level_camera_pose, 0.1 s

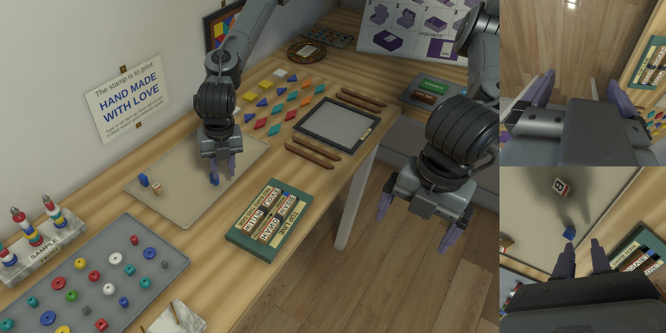R -69 656 633, 1 100 0, 98 -1 20, 30. L 266 509 361, 0 100 0, -80 0 60, 94. Base. Camera 725, 0 71 70, 100 1 0
R483664408501600500598499520030 L566627340500600500420500560094 B500500500

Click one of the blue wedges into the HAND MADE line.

R478664409500600500597500475030
